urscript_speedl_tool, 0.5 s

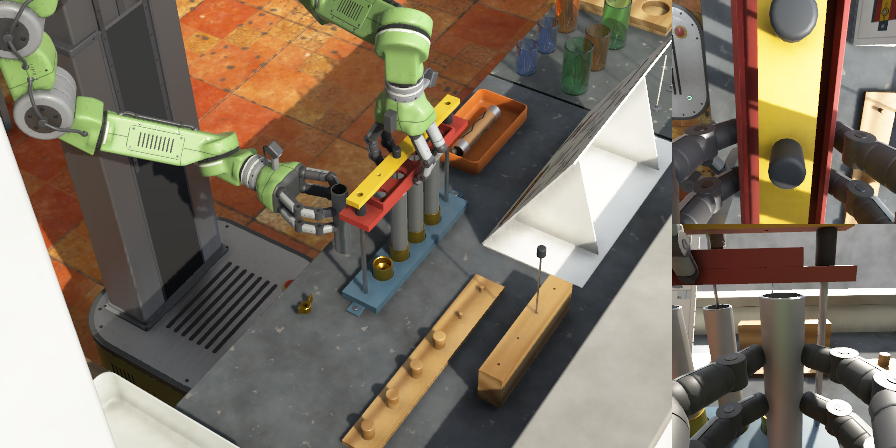R -76 1305 1325, 82 5 -57, -57 -1 -82, 20, tips 18 -18 146, 18 18 146, -18 17 146, -18 -18 146. L 42 1229 1353, 0 100 0, 82 0 -57, 50, tips 18 33 146, 18 -33 146, -18 -33 147, -18 33 146. Base. Camera 2147, -4 71 70, 100 6 0

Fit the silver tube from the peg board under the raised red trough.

speedl(in_tool([-0.001, -0.020, 0.065, 0.00, 0.00, 0.00]), a=5) # right
rq_move(245) # right
set_thumb([0.000, 0.000, 0.000]) # right
set_index([0.000, 0.000, 0.000]) # right
set_middle([0.000, 0.000, 0.000]) # right
set_ring([0.000, 0.000, 0.000]) # right
speedl(in_tool([0.000, 0.000, 0.000, 0.00, 0.00, 0.00]), a=5) # left
rq_move(184) # left
set_thumb([0.000, 0.000, 0.000]) # left
set_index([0.000, 0.000, 0.000]) # left
set_middle([0.000, 0.000, 0.000]) # left
set_ring([0.000, 0.000, 0.000]) # left
set_base([0.000, 0.000, 0.000])
